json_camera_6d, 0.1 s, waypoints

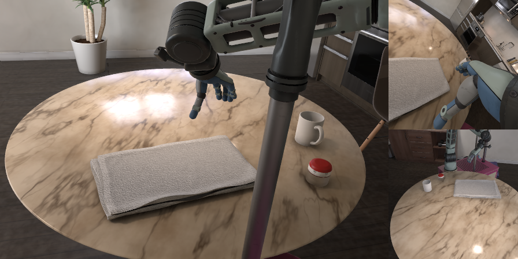R 31 -50 774, -5 87 50, 55 -39 74, 81, tips 12 -24 96, 18 99 99, 3 101 99, -11 101 96, -23 93 82. Camera 1337, 5 -86 -50
{"arm": {"position": [0.031, -0.050, 0.774], "rotation": [-0.836, -0.312, 0.451, 0.546, -0.393, 0.740], "gripper": 0.081, "thumb": [0.012, -0.024, 0.096], "index": [0.018, 0.099, 0.099], "middle": [0.003, 0.101, 0.099], "ring": [-0.011, 0.101, 0.096], "little": [-0.023, 0.093, 0.082]}}

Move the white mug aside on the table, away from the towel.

{"arm": {"position": [0.083, -0.054, 0.822], "rotation": [-0.841, -0.309, 0.445, 0.539, -0.396, 0.743], "gripper": 0.081, "thumb": [0.012, -0.017, 0.100], "index": [0.018, 0.092, 0.103], "middle": [0.003, 0.094, 0.103], "ring": [-0.011, 0.093, 0.101], "little": [-0.024, 0.090, 0.084]}}
